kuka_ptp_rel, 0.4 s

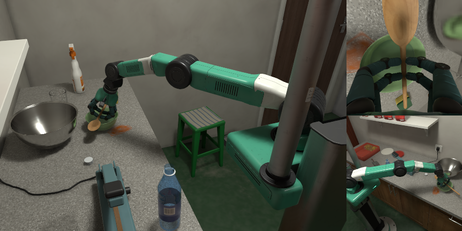R joints -41 79 29 10 47 -30, 636 545 62, 24 37 -90, 35 83 43, 6, tips 18 -12 129, 18 10 131, -18 10 131, -18 -12 131. Torso joints 934. Camera -466 581 710, 80 -28 -52, -33 -94 0

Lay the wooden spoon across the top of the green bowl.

PTP_REL {A1 0.00, A2 0.03, A3 -0.06, A4 -0.01, A5 0.03, A6 0.01}
GRIP(19.9)
SET_thumb({thumb_x 0.0, thumb_y -11.6, thumb_z 1.6})
SET_index({index_x 0.0, index_y 12.8, index_z 1.2})
SET_middle({middle_x 0.0, middle_y 15.2, middle_z 2.8})
SET_ring({ring_x 0.0, ring_y -15.2, ring_z 2.8})
